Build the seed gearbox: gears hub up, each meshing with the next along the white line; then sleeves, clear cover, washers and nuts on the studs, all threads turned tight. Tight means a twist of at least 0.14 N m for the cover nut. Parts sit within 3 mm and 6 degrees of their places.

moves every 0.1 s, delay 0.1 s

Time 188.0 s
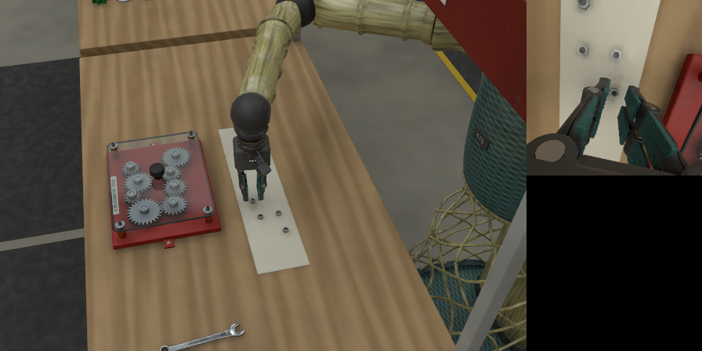C545 R494756499500600500401500490023e525702616

hold
hold
R500506500500496500500
R500512500500493500500
R500515500500494500500
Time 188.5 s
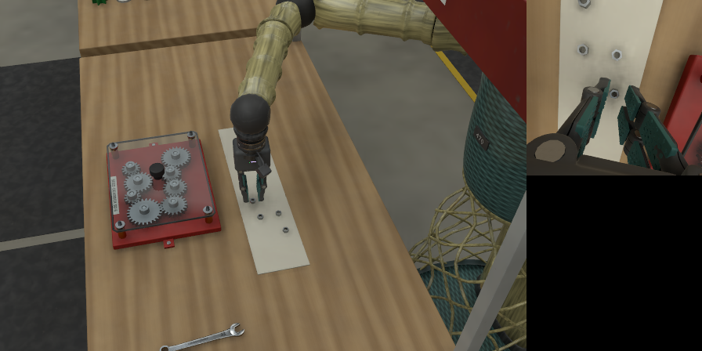C545 R494758499500600500401500487023e525702616

R500514500500496500500
R501509500
hold
hold
R500500499500500500484
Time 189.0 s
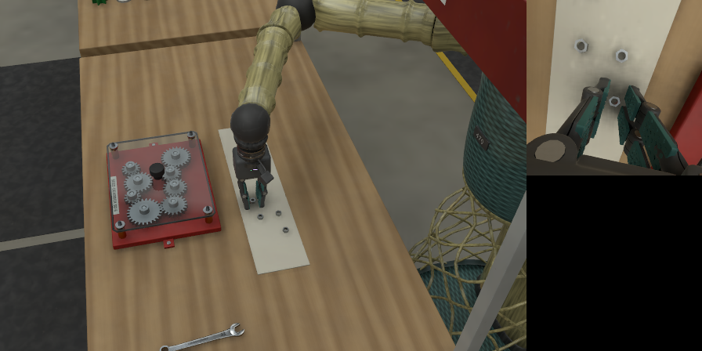C545 R494764499500600500402500480023e525704616

hold
hold
hold
R500499500
R500499500500500500497
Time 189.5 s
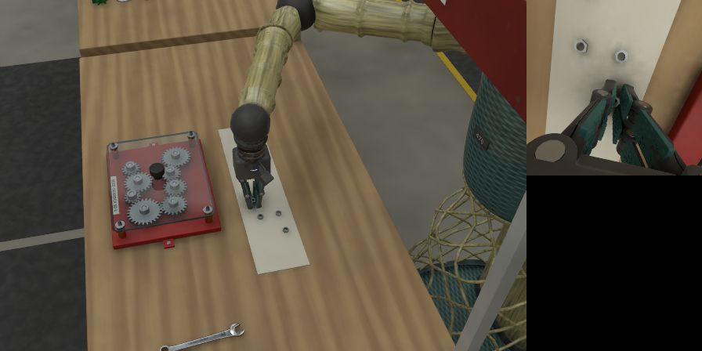C545 R494764499500600500402500480008e525704616

hold
hold
R500495500
R500489499500498500500
R498476497500493500500e498492497
